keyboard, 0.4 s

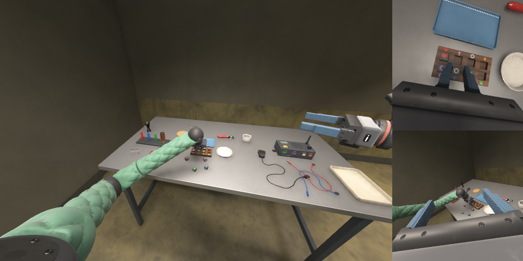R 335 171 353, -74 7 67, 68 7 73, 110. L 18 563 733, 10 84 53, 98 0 -18, 26. Camera 615, 0 50 87, 100 0 0

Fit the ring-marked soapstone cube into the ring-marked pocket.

L> a1 f11
